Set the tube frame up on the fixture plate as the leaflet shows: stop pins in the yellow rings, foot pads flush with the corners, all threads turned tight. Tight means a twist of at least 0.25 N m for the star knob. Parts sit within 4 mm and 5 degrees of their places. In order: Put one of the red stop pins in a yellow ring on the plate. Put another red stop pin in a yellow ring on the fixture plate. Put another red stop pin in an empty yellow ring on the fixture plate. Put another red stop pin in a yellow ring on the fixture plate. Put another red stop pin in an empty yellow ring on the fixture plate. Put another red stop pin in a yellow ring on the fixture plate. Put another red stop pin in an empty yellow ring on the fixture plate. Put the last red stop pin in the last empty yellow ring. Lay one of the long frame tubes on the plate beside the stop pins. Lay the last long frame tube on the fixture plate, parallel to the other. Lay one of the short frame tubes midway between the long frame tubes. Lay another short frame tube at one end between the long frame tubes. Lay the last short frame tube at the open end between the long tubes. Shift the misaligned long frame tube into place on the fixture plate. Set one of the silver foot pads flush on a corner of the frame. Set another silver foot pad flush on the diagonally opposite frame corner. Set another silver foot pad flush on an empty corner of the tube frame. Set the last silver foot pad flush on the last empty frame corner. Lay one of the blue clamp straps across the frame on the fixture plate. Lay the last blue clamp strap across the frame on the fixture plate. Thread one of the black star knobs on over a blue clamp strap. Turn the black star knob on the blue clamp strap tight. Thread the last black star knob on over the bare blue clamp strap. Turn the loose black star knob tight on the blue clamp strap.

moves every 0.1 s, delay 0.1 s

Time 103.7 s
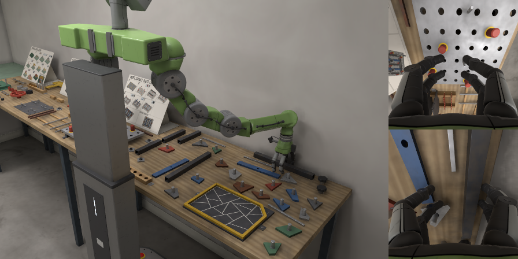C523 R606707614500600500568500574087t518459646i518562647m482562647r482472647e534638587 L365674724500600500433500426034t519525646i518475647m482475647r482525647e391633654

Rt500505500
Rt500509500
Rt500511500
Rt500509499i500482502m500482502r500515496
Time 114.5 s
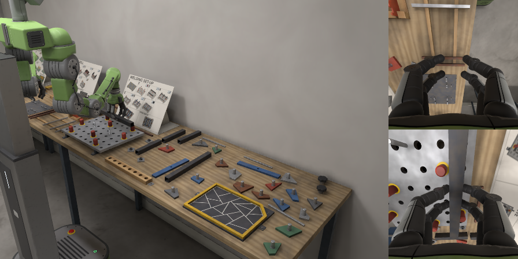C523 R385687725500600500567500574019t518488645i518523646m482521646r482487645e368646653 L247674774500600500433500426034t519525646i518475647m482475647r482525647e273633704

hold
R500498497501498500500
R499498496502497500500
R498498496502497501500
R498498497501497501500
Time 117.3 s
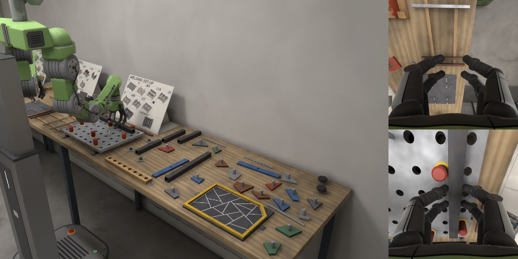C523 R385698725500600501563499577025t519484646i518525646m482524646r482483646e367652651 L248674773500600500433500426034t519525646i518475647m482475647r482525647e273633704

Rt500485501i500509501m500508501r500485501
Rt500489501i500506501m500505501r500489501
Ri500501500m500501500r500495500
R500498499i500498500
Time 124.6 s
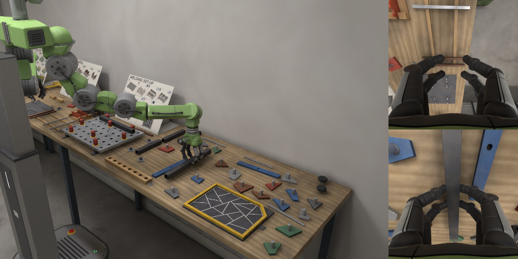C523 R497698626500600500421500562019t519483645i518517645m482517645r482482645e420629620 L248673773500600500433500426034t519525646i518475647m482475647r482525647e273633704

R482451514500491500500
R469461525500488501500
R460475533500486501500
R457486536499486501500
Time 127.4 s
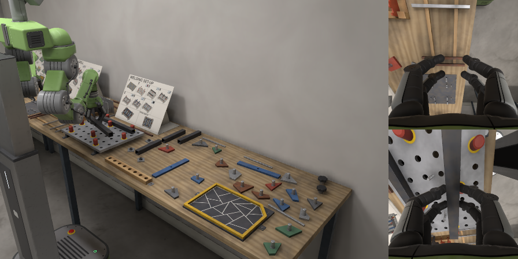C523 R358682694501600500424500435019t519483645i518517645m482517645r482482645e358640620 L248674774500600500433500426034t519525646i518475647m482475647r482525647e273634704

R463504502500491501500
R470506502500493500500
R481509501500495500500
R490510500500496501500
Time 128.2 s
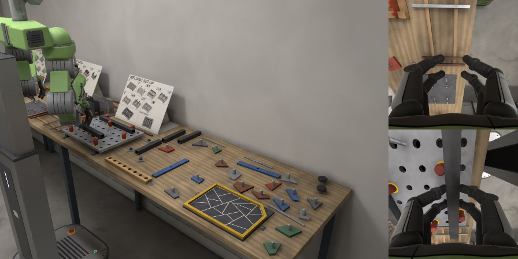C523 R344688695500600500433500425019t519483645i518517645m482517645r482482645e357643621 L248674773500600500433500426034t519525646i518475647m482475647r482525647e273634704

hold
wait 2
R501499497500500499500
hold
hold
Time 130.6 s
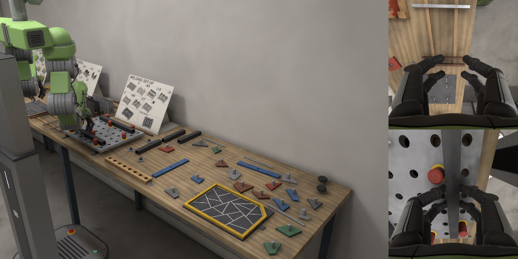C523 R344698695500600499434500425020t519481646i518518646m482517646r482481646e357648620 L248674774500600500433500426034t519525646i518475647m482475647r482525647e273634704

R500499498t500499500i500502500m500501500r500499500
Rt500499500i500502500m500502500r500499500
Rt500496500i500505500m500506500r500496500
Rt500494500i500506500m500506500r500494500
Rm500505500r500495500
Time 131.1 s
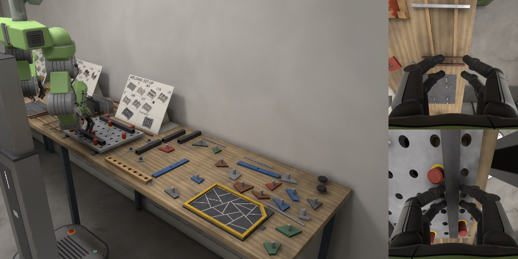C523 R344698694500600499434499425029t519477646i518522646m482522646r482477646e357648620 L247674774500600500433500426034t519525646i518475647m482475647r482525647e273634704

R500498499t500498500
R500492499i500502501m500502501
R502484499t500497501i500505501m500505501r500497501
R510474499500505500500r500497500
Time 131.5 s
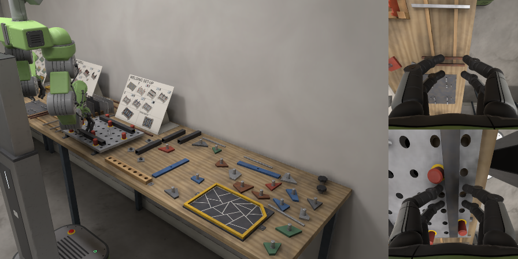C523 R344696694500600499434499425037t519474646i518526646m482526646r482473646e357646620 L247674773500600500433500426034t519525646i518475647m482475647r482525647e273634704

R521469499500511500500t500497500r500497500
R535474500500516500500
R547485501500518499500
R553493502500519499500
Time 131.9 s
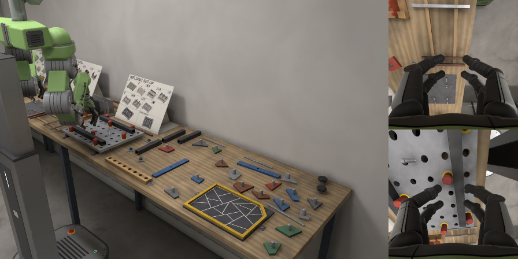C523 R356685695500600499421499438043t519470646i518530647m482530647r482470646e358642621 L247674773500600500433500426034t519525646i518475647m482475647r482525647e273634704

R554496502500519500500
R554499502500519500500
R555500502500519499500
R555500502500519499500
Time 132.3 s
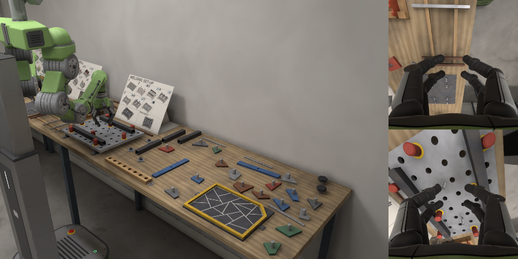C523 R379684696499600499407499463044t519470646i518530647m482530647r482470646e361641625 L248674773500600500433500426034t519525646i518475647m482475647r482525647e273634704

R554499502500519499500
R555500501500519499500
R555500501500519499500
R554500502500519499500
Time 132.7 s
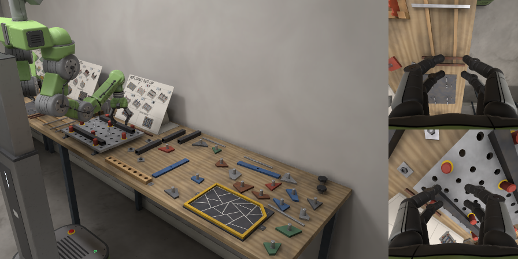C523 R402684697499600499401499490044t519470646i518530647m482530647r482470646e369641633 L248674774500600500433500426034t519525646i518475647m482475647r482525647e273634704

R554499502500519499500e525495519
R554499502501519498500e527493518
R555499502501519498500e529495518 Le500499500
R555499502500519499500
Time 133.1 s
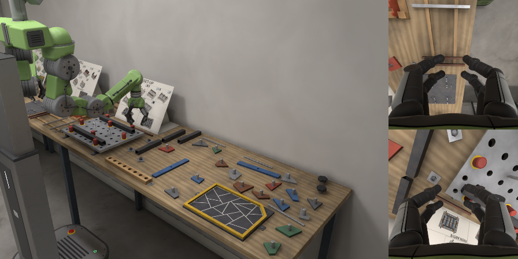C523 R425684699499600499402499518044t519470646i518530647m482530647r482470646e381638642 L248674774500600500433500426034t519525646i518475647m482475647r482525647e273633704

R554500502500518499500
R553501502501518499500
R551502502501518499500
R546503502501516498500
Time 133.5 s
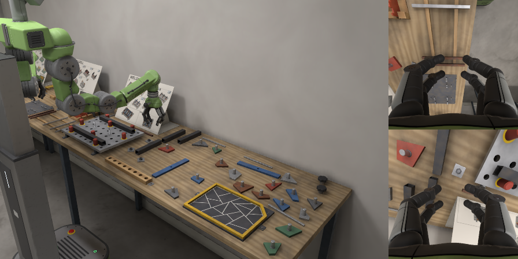C523 R448684700499600499410499544044t519470646i518530647m482530647r482470646e396635649 L248674774500600500433500426034t519525646i518475647m482475647r482525647e273633704

R539506501501514498500
R531510501500512499500
R522513501500510499500
R513514501501507499500
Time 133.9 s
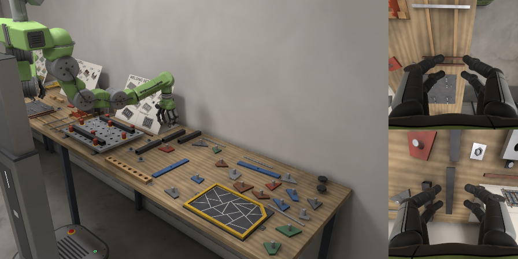C523 R464688701499600499421500561044t519470646i518530647m482530647r482470646e406632653 L248674773500600500433500426034t519525646i518475647m482475647r482525647e273633704

R505514500501504499500
R500509500
R499504499
hold
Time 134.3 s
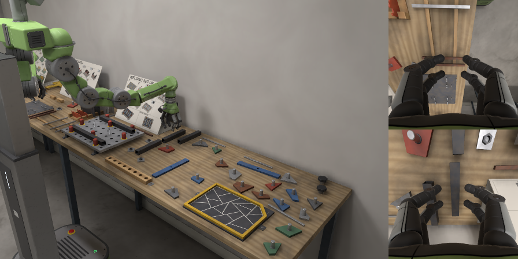C523 R467693701500600500424500565044t519470646i518530647m482530647r482470646e406633653 L248674773500600500433500426034t519525646i518475647m482475647r482525647e273633704

hold
hold
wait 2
R499499500
hold
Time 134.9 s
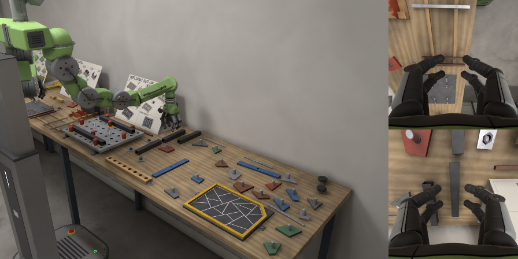C523 R466693701500600500424500565044t519470646i518530647m482530647r482470646e406633653 L248674773500600500433500426034t519525646i518475647m482475647r482525647e273633704

hold
hold
R499510501t500501500i500498500m500498500r500501500e500497502
R499521503t500506499i500490498m500490498r500509498
R499525502t500502500i500498500m500497500r500502500
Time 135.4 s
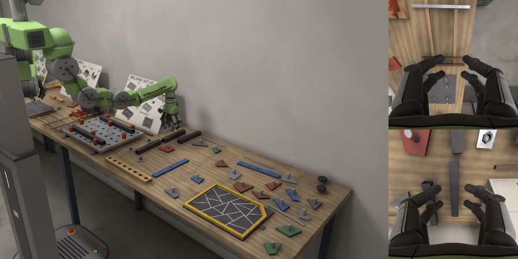C523 R466696702500600500424500565042t519471646i518529647m482529647r482470646e406633654 L248674773500600500433500426034t519525646i518475647m482475647r482525647e273633704

R499523501t500505499i500493498m500493498r500507499
R500518500t500499501i500503501m500503501r500498501
R500513499
R500508499m500504501
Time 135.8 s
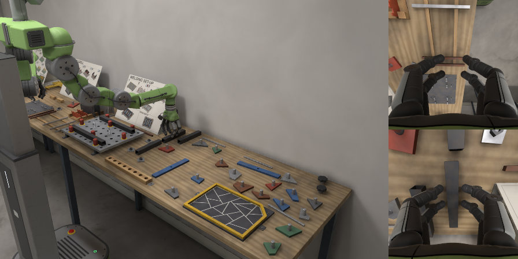C523 R466705703500600500424500565034t519474646i518524646m482524646r482475646e407634654 L248674773500600500433500426034t519525646i518475647m482475647r482525647e273633704

R499504499
hold
hold
Rt500506500i500494500m500494500r500505500
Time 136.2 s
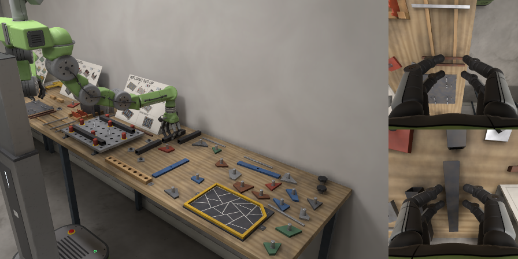C523 R466707703500600500424500565038t519473647i518527647m482527647r482473646e407635654 L248674773500600500433500426034t519525646i518475647m482475647r482525647e273633704

Rt500512500i500488500m500488500r500511500
Rt500513500i500487500m500488500r500512500
Rt500503499i500496499m500496499r500503499
Rt500509495i500486493m500487493r500513494
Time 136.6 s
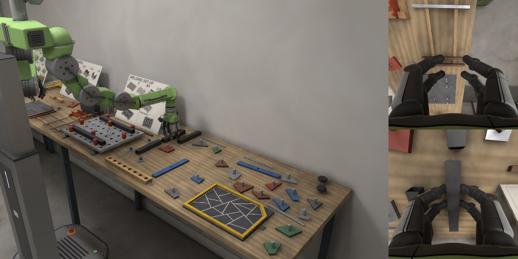C523 R466707703500600500424500565022t519482648i518519648m482519647r482481647e407635654 L248674773500600500433500426034t519525646i518475647m482475647r482525647e273633704

R499500498t500518490i500472485m500473486r500526487
Rt500525487i500465480m500466481r500534481
Ri500467482r500533482
R500493499
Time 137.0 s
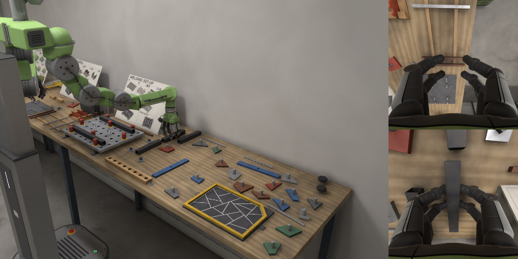C523 R466707703500600500424500565019t519483645i518517645m482517645r482482645e407635654 L248674773500600500433500426034t519525646i518475647m482475647r482525647e273633704

R500483499
R499469499
R497456499
R489451498
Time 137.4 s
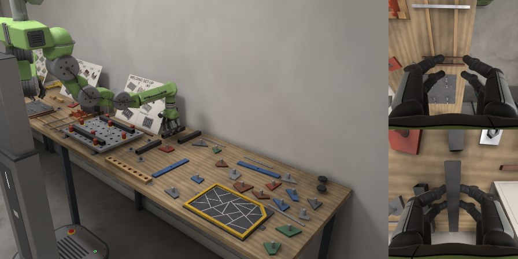C523 R466696703500600500424500565019t519483645i518517645m482517645r482482645e406633654 L248674773500600500433500426034t519525646i518475647m482475647r482525647e273633704

R475455496
R461468493
R452482492
R447492493
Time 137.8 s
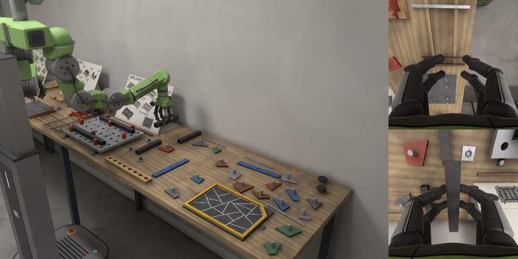C523 R451682700501600500424500565019t519483645i518517645m482517645r482482645e395635649 L248674773500600500433500426034t519525646i518475647m482475647r482525647e273633704

R444497495500501501500
R444499497
R445500499
R445500501
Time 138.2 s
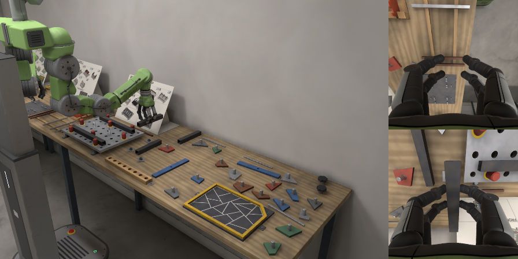C523 R428681699501600501425500566019t519483645i518517645m482517645r482482645e380640642 L248674773500600500433500426034t519525646i518475647m482475647r482525647e273633704

R444500503
R444500504e476501489
R445500505e478500490
R445500506e481498490
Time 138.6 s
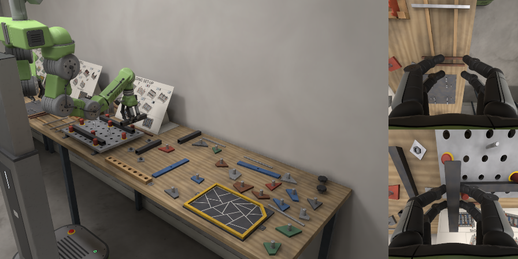C523 R404681701501600500425500566019t519483645i518517645m482517645r482482645e369641636 L247674774500600500433500426034t519525646i518475647m482475647r482525647e273633704

R445500505
R446500505500501501500
R447500505
R451501505
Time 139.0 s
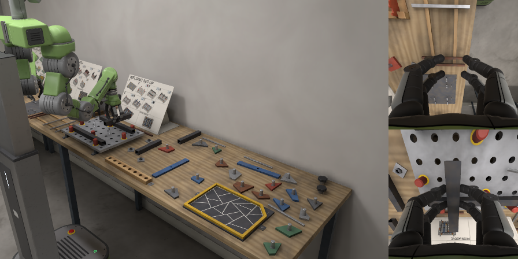C523 R381681704501600500426500567019t519483645i518517645m482517645r482482645e363642633 L248674773500600500433500426034t519525646i518475647m482475647r482525647e274632704

R455503504
R463505503
R470507502
R479509501
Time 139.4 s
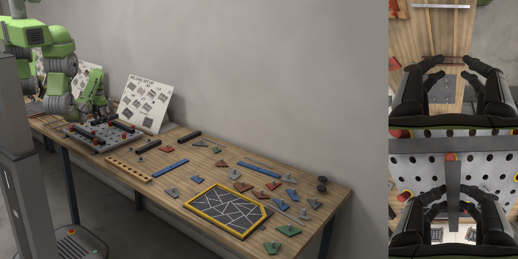C523 R364684706500600500425500567019t519483645i518517645m482517645r482482645e359645633 L248674774500600500433500426034t519525646i518475647m482475647r482525647e274632704

R488510500
R495509499500500500500
R499505499
hold
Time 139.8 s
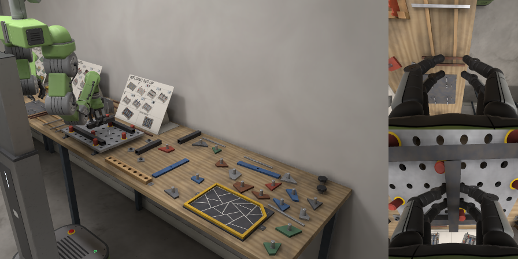C523 R361688706500600499426501567019t519483645i518517645m482517645r482482645e359648633 L248674773500600500433500426034t519525646i518475647m482475647r482525647e274632704

hold
hold
R501500499501499500500
R501502499
R501505498501499500500
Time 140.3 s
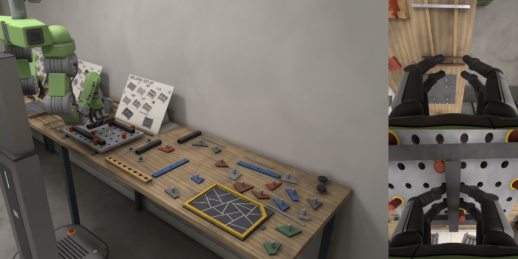C523 R361689706500600500425500566019t519483645i518517645m482517645r482482645e359648632 L248674773500600500433500426034t519525646i518475647m482475647r482525647e274632704

R501508498
R500510499
R500510499
R500506498
